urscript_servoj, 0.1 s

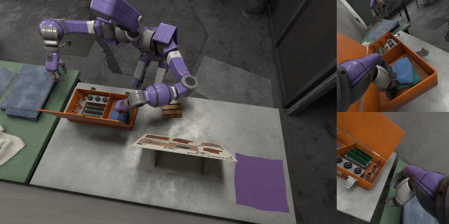R joints 129 71 -63 117 -97 87 -144, 504 -268 153, 0 0 -100, 99 17 0, 36, tips 15 21 124, 24 73 125, 6 72 125, -10 41 66. L joints 117 50 -67 97 105 -75 -32, 534 133 52, 0 0 -100, -21 98 0, 0, tips 14 -37 125, 23 -50 126, 6 -51 125, -10 -43 56. Torso joints 274. Base. Camera 878 532 955, -43 -17 -89, -38 92 1
servoj([2.2557, 1.2316, -1.0947, 2.0377, -1.6937, 1.5130, -2.5196]) # right
rq_move(159) # right
set_thumb([0.015, 0.021, 0.124]) # right
set_index([0.024, 0.073, 0.125]) # right
set_middle([0.006, 0.072, 0.125]) # right
set_ring([-0.010, 0.041, 0.066]) # right
servoj([2.0395, 0.8750, -1.1749, 1.6976, 1.8412, -1.3062, -0.5631]) # left
rq_move(255) # left
set_thumb([0.014, -0.037, 0.125]) # left
set_index([0.023, -0.050, 0.126]) # left
set_middle([0.006, -0.051, 0.125]) # left
set_ring([-0.010, -0.043, 0.056]) # left
set_torso([0.274])
set_base([0.000, 0.000, 0.0000])

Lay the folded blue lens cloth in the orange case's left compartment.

set_middle([0.006, 0.073, 0.125]) # right
set_ring([-0.010, 0.040, 0.066]) # right
servoj([2.0401, 0.8741, -1.1748, 1.6968, 1.8409, -1.3070, -0.5632]) # left
set_thumb([0.019, -0.071, 0.108]) # left
set_index([0.018, -0.032, 0.117]) # left
set_middle([0.005, -0.036, 0.116]) # left
